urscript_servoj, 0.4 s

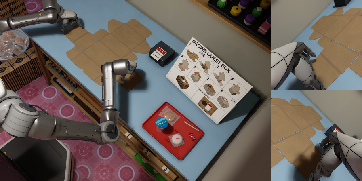R joints 37 36 -39 97 33 -72 34, 704 -209 879, -5 -1 -100, 97 24 -5, 69, tips 9 -9 133, 17 107 136, 6 47 80, -11 43 72. L joints 35 41 -33 93 41 -68 23, 715 280 880, -5 1 -100, -96 28 5, 71, tips 9 9 133, 16 -109 135, 6 -47 80, -11 -43 71. Torso joints 772. Base. Camera 14 -765 2213, 42 29 -86, 67 -73 8
servoj([0.6440, 0.6362, -0.6777, 1.6878, 0.5799, -1.2565, 0.5904]) # right
rq_move(84) # right
set_thumb([0.009, -0.009, 0.133]) # right
set_index([0.017, 0.107, 0.136]) # right
set_middle([0.006, 0.047, 0.080]) # right
set_ring([-0.011, 0.043, 0.072]) # right
servoj([0.6101, 0.7137, -0.5786, 1.6300, 0.7078, -1.1863, 0.4022]) # left
rq_move(81) # left
set_thumb([0.009, 0.009, 0.133]) # left
set_index([0.016, -0.109, 0.135]) # left
set_middle([0.006, -0.047, 0.080]) # left
set_ring([-0.011, -0.043, 0.071]) # left
set_torso([0.772])
set_base([0.000, 0.000, 0.0000])

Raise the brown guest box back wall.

servoj([0.7024, 0.5828, -0.6962, 1.5014, 0.5962, -1.1646, 0.5264]) # right
rq_move(135) # right
set_thumb([0.012, 0.009, 0.133]) # right
set_index([0.016, 0.098, 0.136]) # right
set_ring([-0.011, 0.043, 0.071]) # right
servoj([0.6797, 0.6524, -0.6069, 1.4399, 0.7219, -1.1070, 0.3313]) # left
rq_move(133) # left
set_thumb([0.012, -0.008, 0.133]) # left
set_index([0.016, -0.098, 0.136]) # left
set_base([0.000, 0.000, -0.0002])
